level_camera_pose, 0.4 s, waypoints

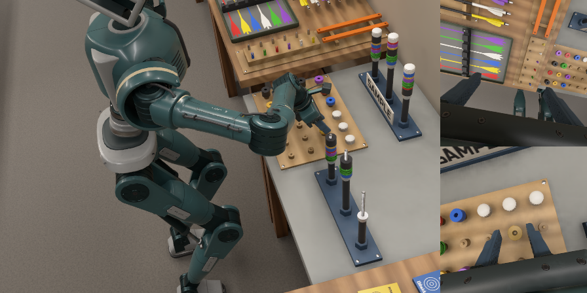R 117 1215 1214, 47 88 11, 21 1 -98, 44. L 27 873 1670, 0 100 0, 21 0 -98, 110. Base. Camera 2049, -11 72 69, 99 16 0
R529804554547588511521501402044 L507718668500600500521500402110 B500500500

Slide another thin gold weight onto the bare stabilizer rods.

R529809554546588511521502402044 L507718667 B500501500
